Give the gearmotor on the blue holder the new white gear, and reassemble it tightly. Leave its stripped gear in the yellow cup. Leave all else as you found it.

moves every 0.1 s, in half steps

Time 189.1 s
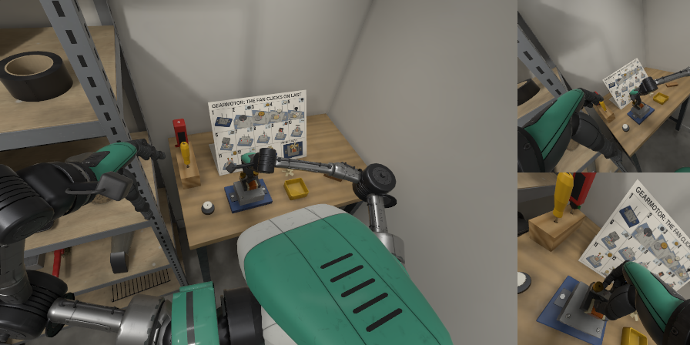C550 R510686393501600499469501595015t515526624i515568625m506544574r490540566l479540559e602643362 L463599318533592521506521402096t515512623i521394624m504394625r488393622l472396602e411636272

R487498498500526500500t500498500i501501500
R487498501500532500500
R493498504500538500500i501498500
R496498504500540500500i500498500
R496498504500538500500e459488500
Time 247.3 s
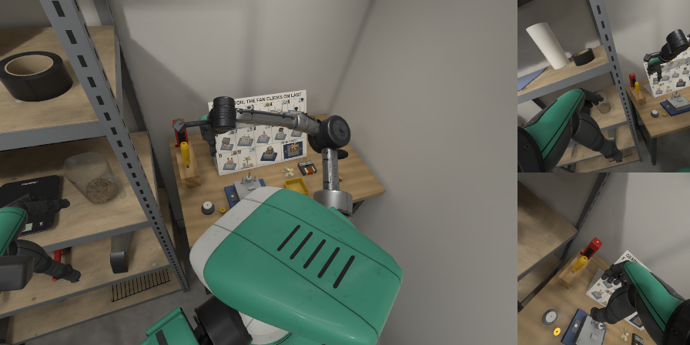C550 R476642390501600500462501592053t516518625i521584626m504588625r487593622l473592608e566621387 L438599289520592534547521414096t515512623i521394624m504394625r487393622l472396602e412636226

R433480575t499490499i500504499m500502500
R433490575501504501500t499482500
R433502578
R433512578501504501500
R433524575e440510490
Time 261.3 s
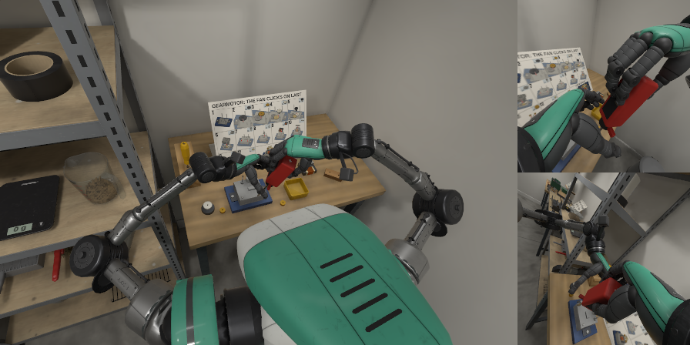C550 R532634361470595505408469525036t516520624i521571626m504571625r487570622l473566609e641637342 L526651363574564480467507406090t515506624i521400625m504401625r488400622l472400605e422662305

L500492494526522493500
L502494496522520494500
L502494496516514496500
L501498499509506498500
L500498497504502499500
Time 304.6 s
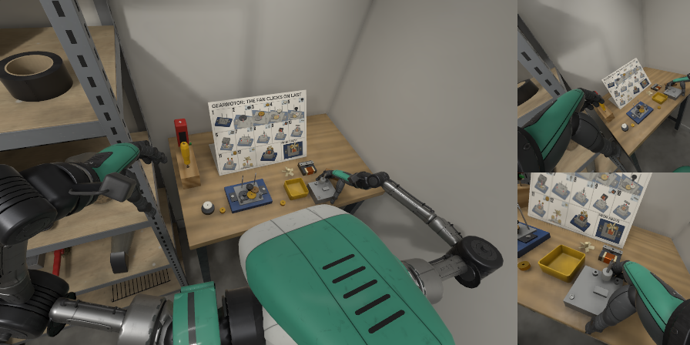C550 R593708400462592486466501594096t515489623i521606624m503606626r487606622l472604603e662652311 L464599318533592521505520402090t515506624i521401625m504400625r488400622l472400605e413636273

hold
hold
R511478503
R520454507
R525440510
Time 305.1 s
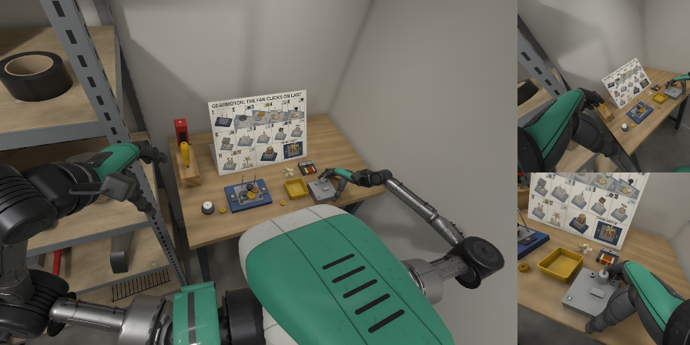C550 R595703400462592486466500594096t515489623i521605625m503606626r487606622l472604603e662652310 L464599318533592521505520402090t515506624i521401625m504400625r488400622l472400605e413636273

R524436508
R518428508
R504422502
R472426496502504496500
R438438491500508492500
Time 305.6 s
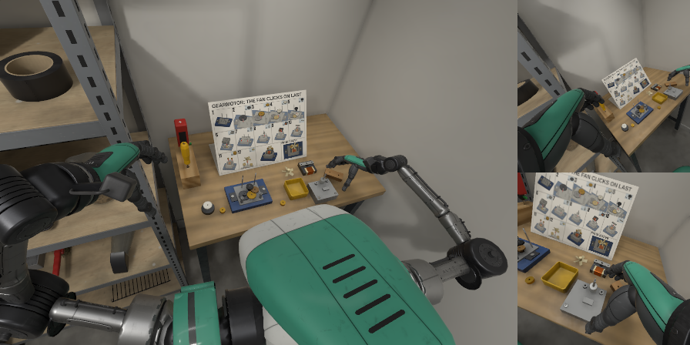C550 R597685401463592487467500594096t515489623i521605625m503606626r487606622l472604603e662650311 L464599318533592521505520402090t515506624i521401625m504400625r488400622l472400605e413636273

R406462489501512486500
R390484486502514485500
R385498486504514483500
R385500486504514483500e457488583
R383498485502514485500e441482592
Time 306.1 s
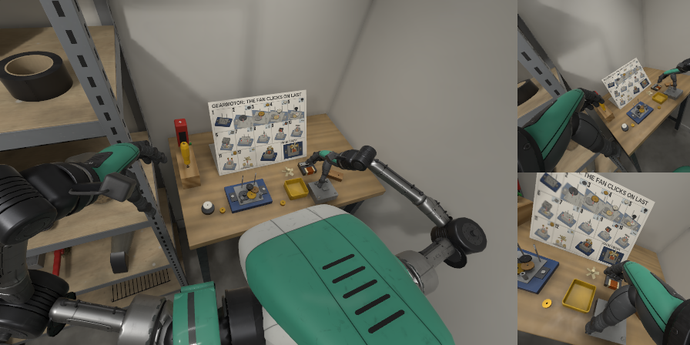C550 R570681399475596492478503598096t515489623i521605625m503606626r487606622l472604603e655649327 L464599318533592521505520402090t515506624i521401625m504400625r488400622l472400605e413636273

R383498485502516485500e428480596
R383500485502516485500e412480596
R385500486504514483500e401476590
R385498486504514483500e389474583
R383500485504514483500e375474573
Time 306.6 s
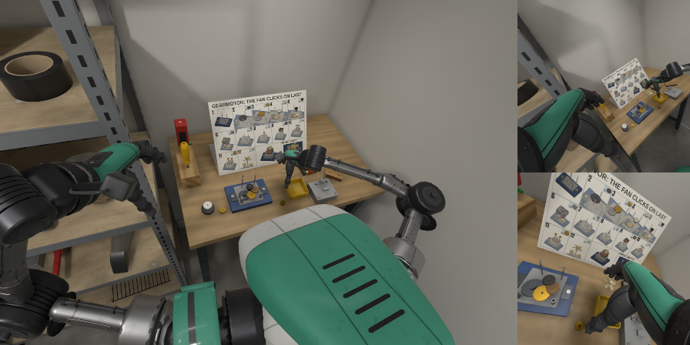C550 R541681396488599496492503600096t515489623i521605625m503606626r487606622l472604603e632643351 L464599318533592521505520402090t515506624i521401625m504400625r488400622l472400605e413635273

R383500485502514485500e366474560
R389500485503514486500e366474543
R413508487503512489500
R441516492503508492500
R472514496
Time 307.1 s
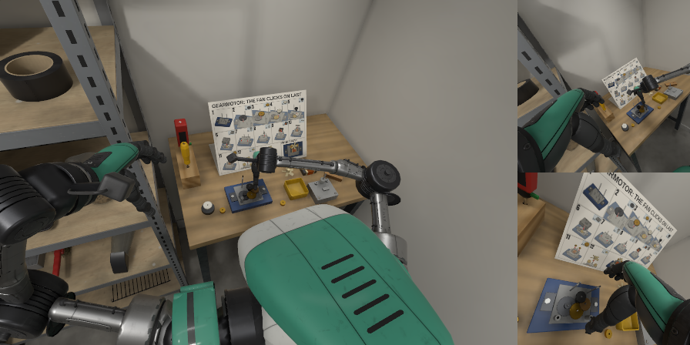C550 R517682393500600499503501600096t515489623i521605625m503606626r487606622l472604603e602638361 L464599318533592521505520402090t515506624i521401625m504400625r488400622l472400605e413635273

hold
R500500500
hold
hold
hold
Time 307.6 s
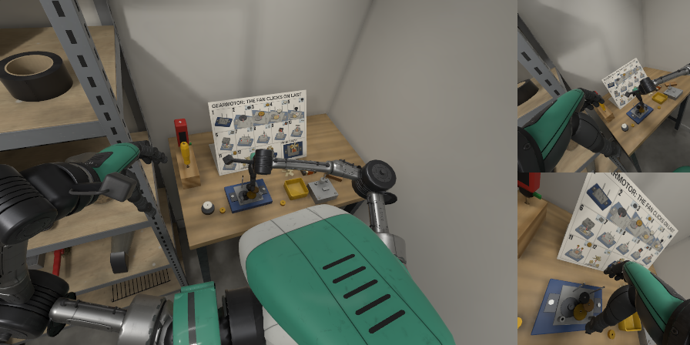C550 R516683393500600500503500600096t515489623i521605625m503606626r487606622l472604603e601639362 L464599318533592521505520402090t515506624i521401625m504400625r488400622l472400605e413636273

Rt505510502i500501500m501510498r499509497l498503498
Rt504520504i501491503
Rt504520503m501510498r499509497
Rt502517501i501491503m500507498r499508497
Rt501512499m500506498
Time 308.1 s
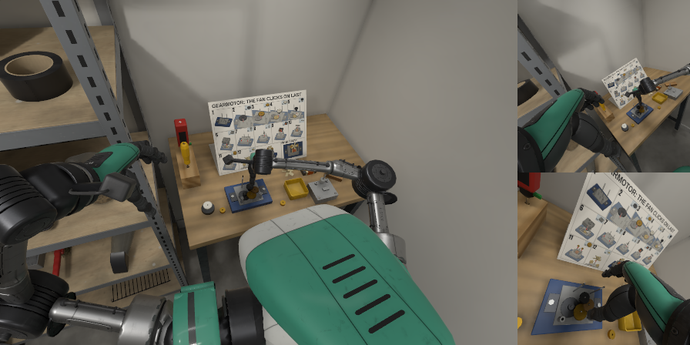C550 R516683393500600500503500600082t520509627i522595627m504617623r486617618l470604602e601639362 L464599318533592521505520402090t515506624i521401625m504400625r488400622l472400605e413636273

Rt501510498i500498500m500505498
Rt501509498i499496500m500504499r500502499
Ri499495501
Ri499493501
hold
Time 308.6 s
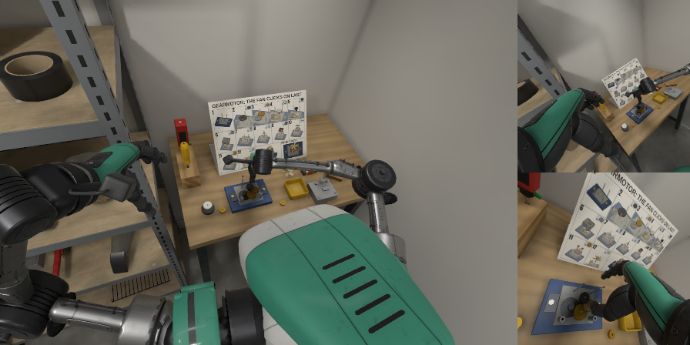C550 R516683393500600500503500600070t521522624i521589628m504623622r486621616l470604602e601639362 L464599318533592521505520402090t515506624i521401625m504400625r488400622l472400605e413636273

Ri501500500
Ri500500499
R501502499
R500520500499500499500i500499500l499503498
R500542500i500495500
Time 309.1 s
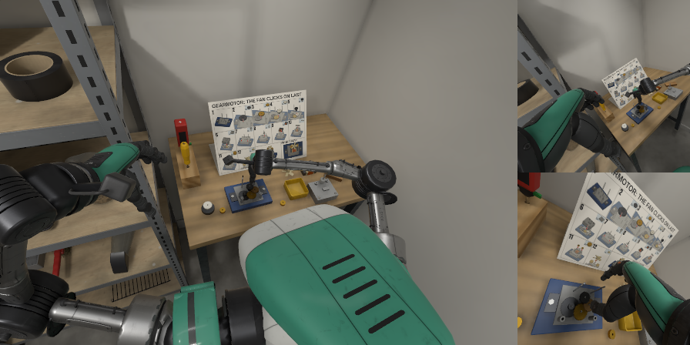C550 R516684393501600500503500600068t521522624i521586628m504624622r486621616l470605602e601639362 L464599318533592521505520402090t515506624i521401625m504400625r488400622l472400605e413635273

R497554500
R499554501i500497500l499503498
R499544499i500498499
R500534497499500501500i500498499
R501528499l499503498
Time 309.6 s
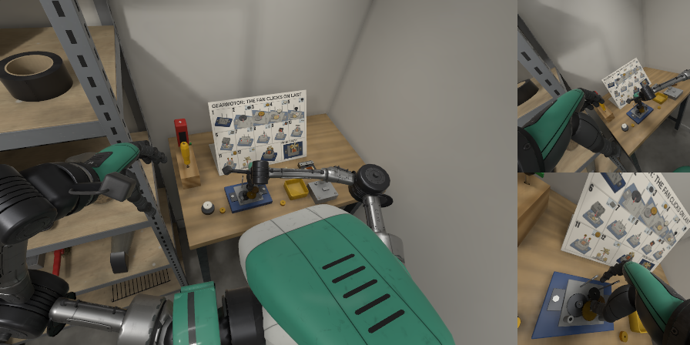C550 R515697393501600499503501600065t521522624i521580627m504624622r486621616l470607601e600645363 L464599318533592521505520402090t515506624i521401625m504400625r488400622l472400605e413636273

R500526500i500496499e500502500
R500516500i500495499e497500500
Rl499503498
Ri500496499
Rl499503498
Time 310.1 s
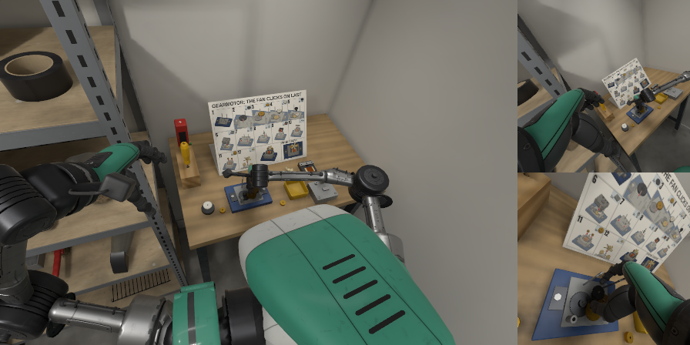C550 R515700393501600498503502600062t521522624i521574626m504624622r486621616l468611598e600646363 L464599318533592521505520402090t515506624i521401625m504400625r488400622l472400605e412635272

Rt500506500i500494499l499503498
Rt500507500i501496500
Ri501496500l499503498
Ri501496500
Ri500496500l499502498
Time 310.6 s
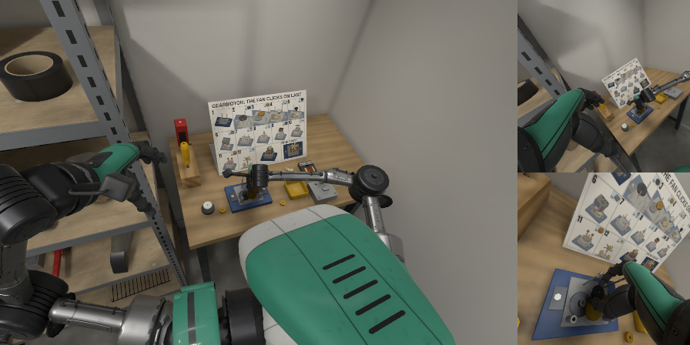C550 R515700393501600498503502600052t521528624i522568625m504624622r486621616l467614595e600646363 L464599318533592521505520402090t515506624i521401625m504400625r488400622l472400605e412635272

Rt499502500i500496500l500501499
Rt499503501i499496500
Rt499505501i499496500
Rt499506500i499496500
Rt500508499
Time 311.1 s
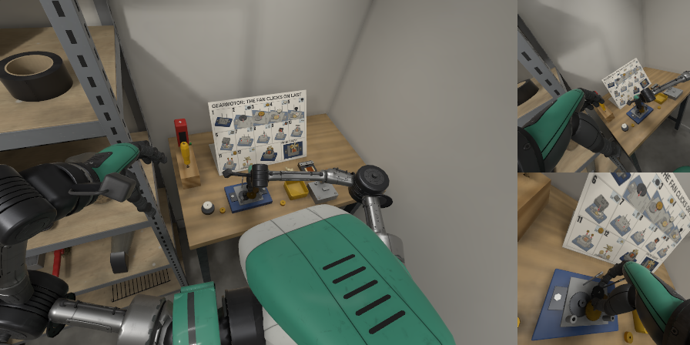C550 R515700393500600498503502600051t520529626i522566626m504624622r486621616l467615595e600646363 L464599318533592521505520402090t515506624i521401625m504400625r488400622l472400605e413635272

Rt500505499i500496500
Rt500499499
hold
R500500500
R500494500t501500499i500496500
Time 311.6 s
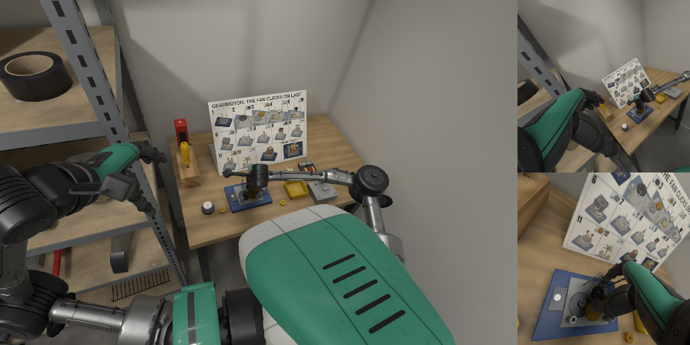C550 R515700393500600498503502600052t520527625i522565627m504624622r486621616l467615595e600646363 L464599318533592521505520402090t515506624i521401625m504400625r488400622l472400605e413635272

R500484500t502501499i500496500
R501476499t502503499
R500472497t502504499
R499466499
R500458500t499502500i500498500
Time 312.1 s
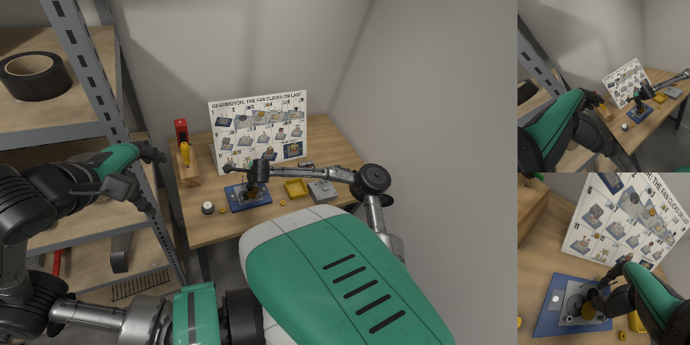C550 R515693393500600498503502600047t522530624i522562627m504624622r486621616l467615595e600644362 L464599318533592521505520402090t515506624i521401625m504400625r488400622l472400605e413635272

R500446500t498501500
R500434500t497500500
R500436500e496468496
R500444500e496470496
R500468500
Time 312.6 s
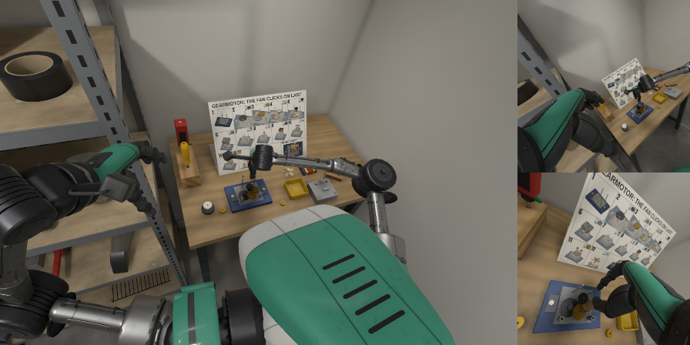C550 R515679393500600498503502600047t520531624i522561627m504624622r486621616l467615595e600637362 L464599318533592521505520402090t515506624i521401625m504400625r488400622l472400605e413636273

hold
hold
hold
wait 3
Rt501492501i499504500
Rt501491501
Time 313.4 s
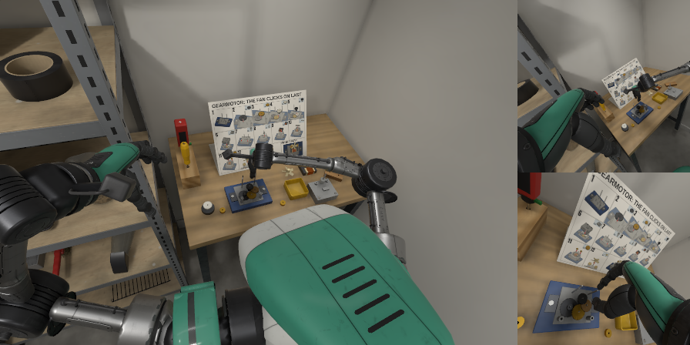C550 R515678393500600498503502600051t520527624i522563627m504624622r486621616l467615595e600637361 L464599318533592521505520402090t515506624i521401625m504400625r488400622l472400605e413636273

Ri499504500
Rt501496500i499504500
Ri500504500
Ri500504500
Ri500504500
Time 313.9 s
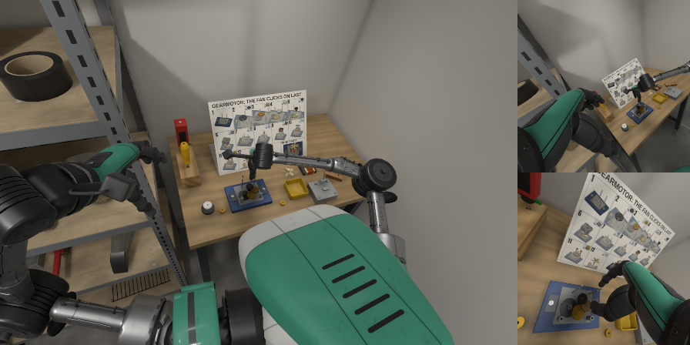C550 R515678393500600498503502600060t521522625i521569627m504624622r486621616l467615595e600637361 L464599318533592521505520402090t515506624i521401625m504400625r488400622l472400605e413636273

Ri500504499
Ri500504499
Ri500504499
Ri500501499
hold
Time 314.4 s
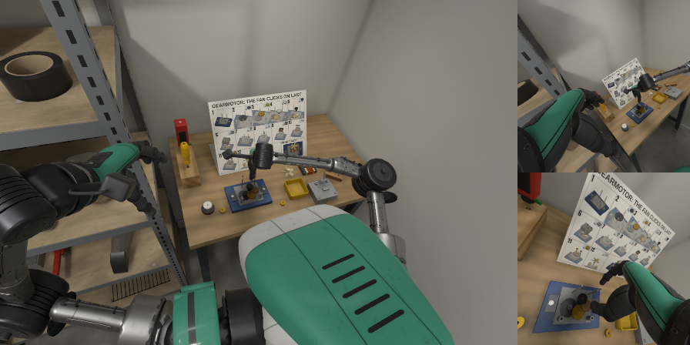C550 R515678393500600498503502600062t521521625i521573626m504624622r486621616l467615595e600637361 L464599318533592521505520402090t515506624i521401625m504400625r488400622l472400605e413636273

R500504500
R500524500
R500550500
R501568499501500499500
R501572499
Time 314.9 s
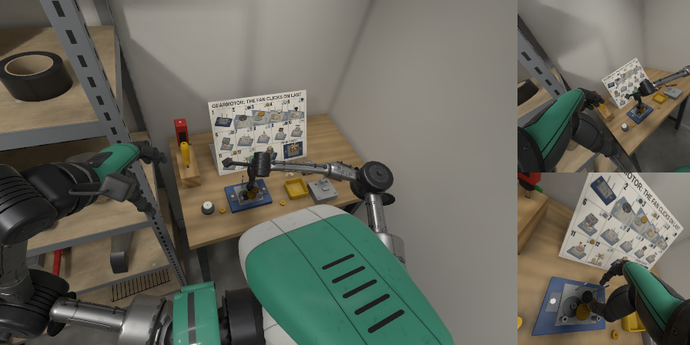C550 R515689393501600499503501600062t521521625i521573625m504624622r486621616l467615595e600641362 L464599318533592521505520402090t515506624i521401625m504400625r488400622l472400605e413636273

R500560500e500522503
R500548500e501514501
R500538500
R501532499
R501518499
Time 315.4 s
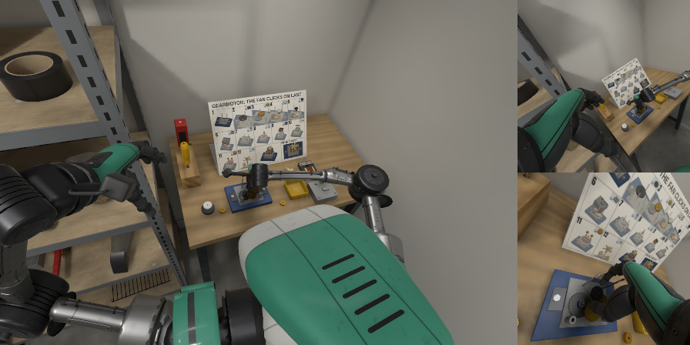C550 R516700393501600499503501600062t521521625i521573625m504623622r486621616l467615595e600646363 L464599318533592521505520402090t515506624i521401625m504400625r488400622l472400605e413636273

hold
hold
Rt500507500i500495500
Rt499509500i502496500
Rt500509500i501496500
Rt500506500i501496500
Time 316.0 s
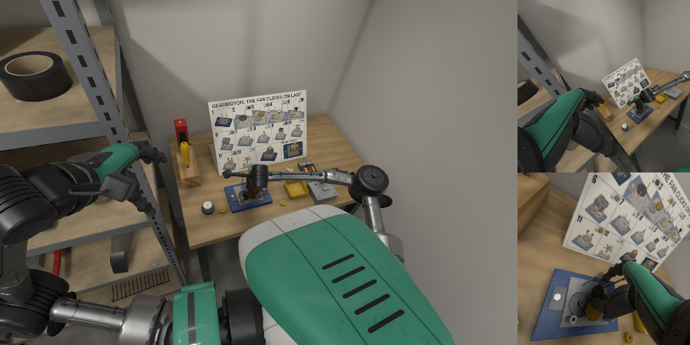C550 R516700393501600499503501600053t521528625i522569625m504624622r486621616l467615595e600646363 L464599318533592521505520402090t515506624i521401625m504400625r488400622l472400605e413636273

Rt500506500i500496500
Rt500509499i500496500
Rt500511498i500496500
Rt501513497
hold
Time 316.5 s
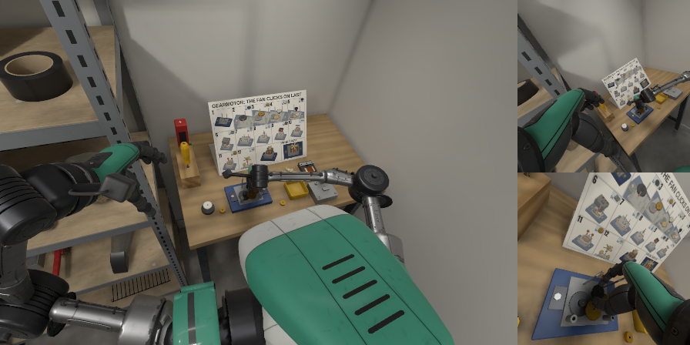C550 R516700393501600499503501600050t520531625i522567626m504624622r486621616l467615595e600646363 L464599318533592521505520402090t515506624i521401625m504400625r488400622l472400605e413636273

Rt501509498i499496500
Rt502506498
Rt502504499
R500500503
R500494503
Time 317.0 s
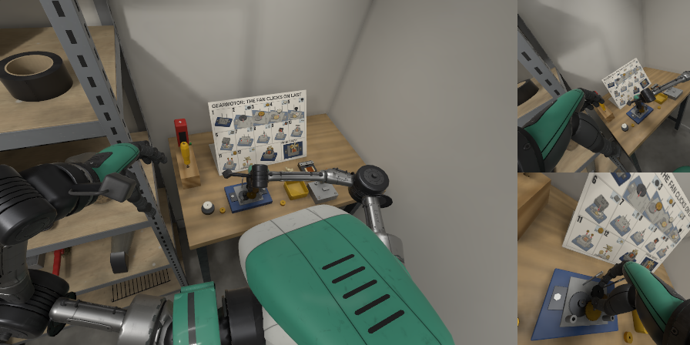C550 R516700393501600499503501600051t521529626i522567627m504623622r486621616l467615595e600646363 L464599318533592521505520402090t515506624i521401625m504400625r488400622l472400605e413636273

R499486501
R500476500
R500470500
R500466500t499502499
R500460500t498500499
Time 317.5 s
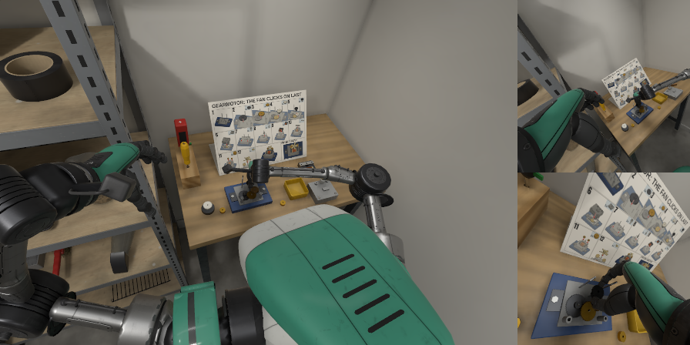C550 R515693393501600499503501600051t521529625i522567627m504624622r486621616l467615595e600644363 L464599318533592521505520402090t515506624i521401625m504400625r488400622l472400605e413636273

R500446500t497499499
R500436500e499470496
R500436500t499504499e500466494
R500446500t501508498i499497500
R500466500
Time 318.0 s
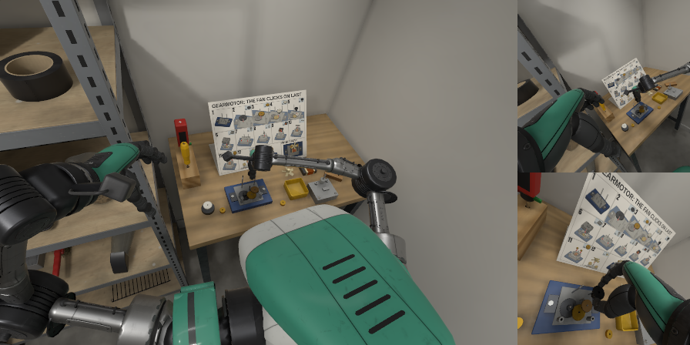C550 R515679393501600499503501600051t519529624i521567627m504624622r486621616l467615595e600637361 L464599318533592521505520402090t515506624i521401625m504400625r488400622l472400605e413635273

hold
hold
Rt503504500
Rt505507500
Rt506510499
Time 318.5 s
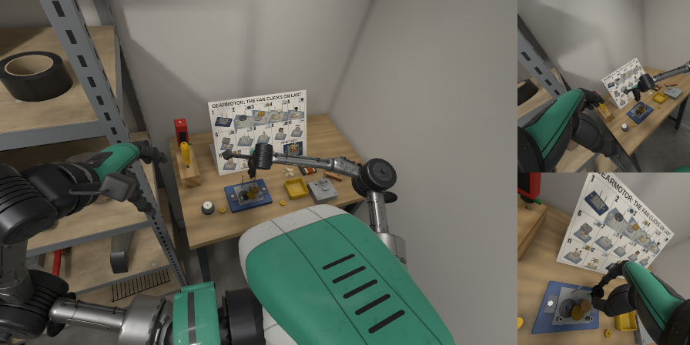C550 R515678393501600499503501600050t522531625i521568628m504623622r486621616l467615595e600636361 L464599318533592521505520402090t515506624i521401625m504400625r488400622l472400605e413636273

Rt504513498
Rt501512497
Rt496507498
hold
R503500500
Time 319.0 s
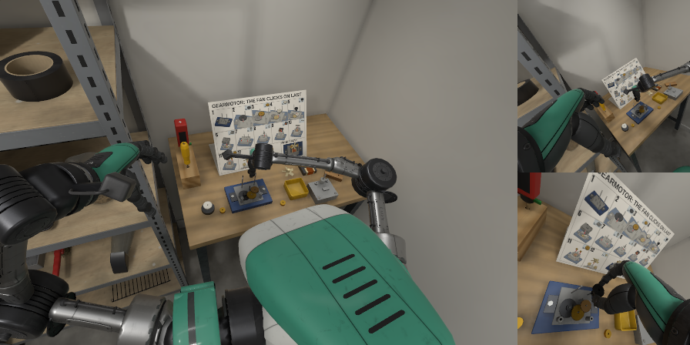C550 R515678393501600499503501600048t521534625i521570628m504624622r486621616l467615595e600637361 L464599318533592521505520402090t515506624i521401625m504400625r488400622l472400605e413636273

R522500504503492500500
R546498509506482500500
R570498515507472499500
R583500517510468499500
R587502518511466498500e609514463
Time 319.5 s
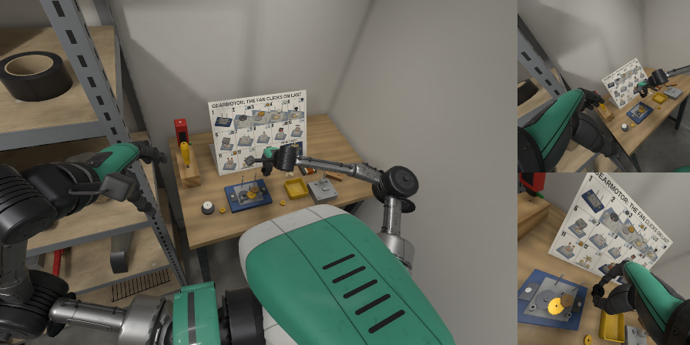C550 R530678396501600506483495598048t521534625i521570628m504623622r486621616l467615595e616639358 L464599318533592521505520402090t515506624i521401625m504400625r488400622l472400605e413636273

R581510515510466499500e603516455
R566534513507474499500e584524459
R546562509504484499500
R524584505501492499500
R508590503
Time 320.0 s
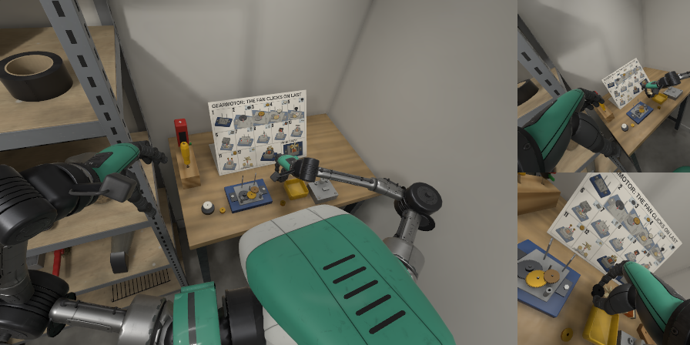C550 R543692399501599510466491594048t521534625i521570628m504623622r486621616l467615595e634646350 L464599318533592521505520402090t515506624i521401625m504400625r488400622l472400605e413636273

R500578500
R499556499
R500536500
R500526500
R500522500e499502501
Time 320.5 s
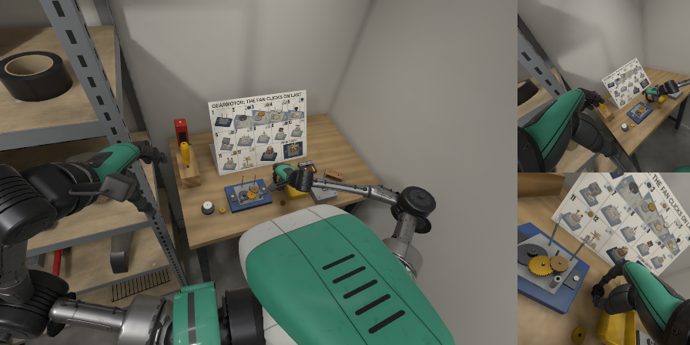C550 R543704399501599510466491594048t521534625i521570628m504623622r486621616l467615595e634652350 L464599318533592521505520402090t515506624i521401625m504400625r488400622l472400605e413635273

R500520500
R500512500
hold
hold
hold
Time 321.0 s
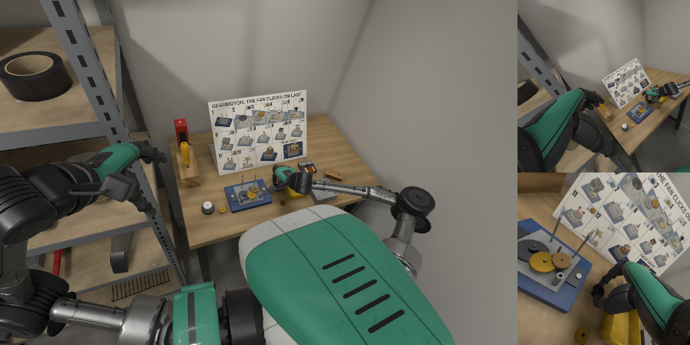C550 R543707399501599510466490594048t521534625i521570628m504623622r486621616l467615595e634652350 L464599318533592521505520402090t515506624i521401625m504400625r488400622l472400605e413636273

Rt503490499i500504499
Rt506490499
Rt508490499
Rt501489499i500504499
Rt496495500i500503499
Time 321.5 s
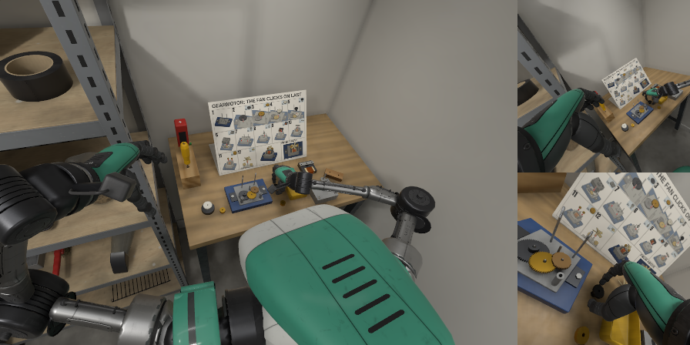C550 R543707399501599510466490594063t526521624i521575627m504623622r486621616l467615595e634652350 L464599318533592521505520402090t515506624i521401625m504400625r488400622l472400605e413636273

Rt494498501i500501499
Rt496502501i500498499
Ri500497499
hold
hold
R500478497
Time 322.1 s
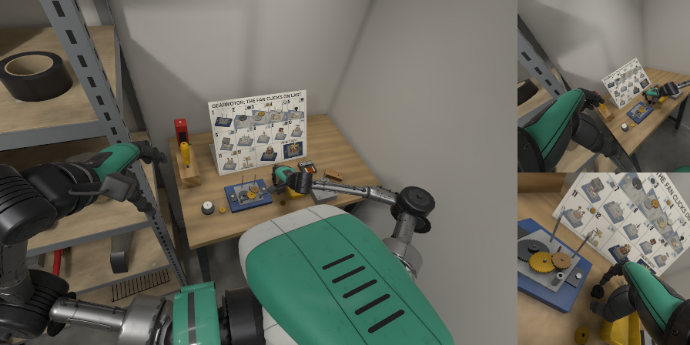C550 R543707399501599510466490594062t521521625i521573625m504623622r486621616l467615595e634652350 L464599318533592521505520402090t515506624i521401625m504400625r488400622l472400605e413636273

R499454496
R499434496
R500424497
R497414497e497464500
R487410495e488462505
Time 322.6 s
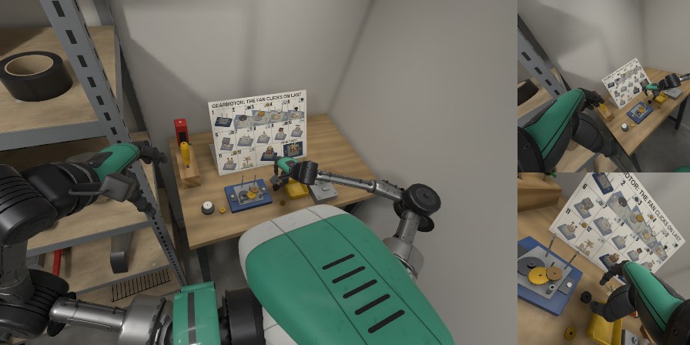C550 R543690398501599510466490594062t521521625i521573625m504623622r486621616l467615595e634646349 L464599318533592521505520402090t515506624i521401625m504400625r488400622l472400605e413636273

R458430487494500500500e462466521
R430458480489498499500e436472534
R412482475486498499500
R415494475487500501500
R433510480490500501500
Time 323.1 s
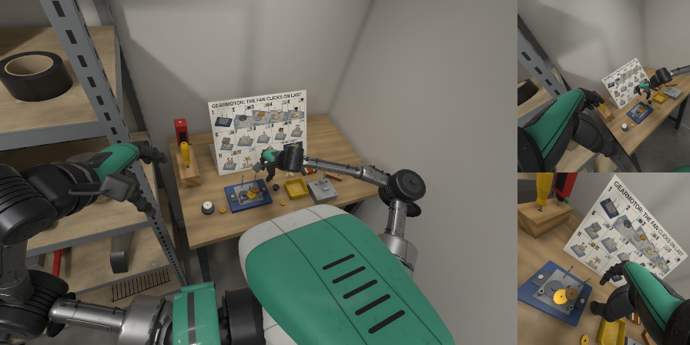C550 R526680393501600502466498594062t521521625i521573625m504623622r486621616l467615595e619640357 L464599318533592521505520402090t515506624i521401625m504400625r488400622l472400605e413635273

R458516487494500500500
R480514493
hold
hold
hold
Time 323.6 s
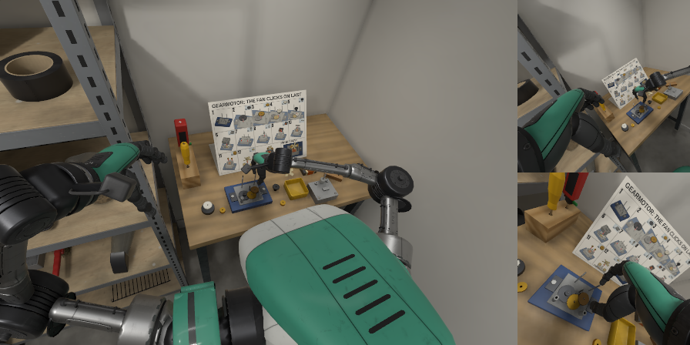C550 R520682391501600499466501594062t521521625i521573625m504623622r486621616l467615595e614641359 L464599318533592521505520402090t515506624i521401625m504400625r488400622l472400605e413635273

hold
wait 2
R500522500
R500548500
R501564499e504522502
R501564499e508520500
